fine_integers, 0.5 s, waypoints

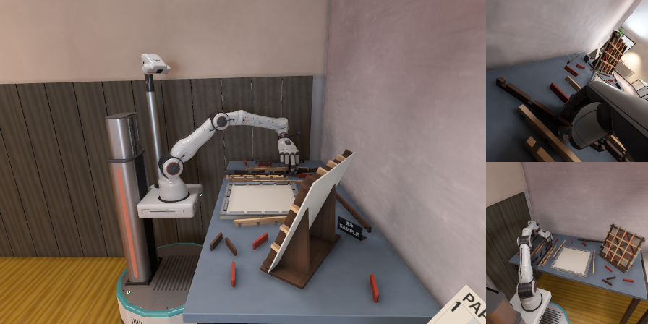R 728 174 22, 2 -6 -100, 21 -98 7, 16, tips 21 48 176, 34 86 178, 9 85 178, -14 57 94, -30 56 84. Base. Camera 504 -1375 554, -4 96 -29, 100 3 -3
72810,17378,2244,30596,3193,210,1570,2076,4843,17621,3377,8561,17808,864,8526,17810,-1394,5713,9396,-3029,5568,8449,0,0,0

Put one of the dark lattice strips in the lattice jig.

72762,17325,2867,30601,3314,101,1785,2177,4648,17719,3343,8526,17841,860,8521,17795,-1374,5717,9357,-2984,5558,8506,-33,-31,-2
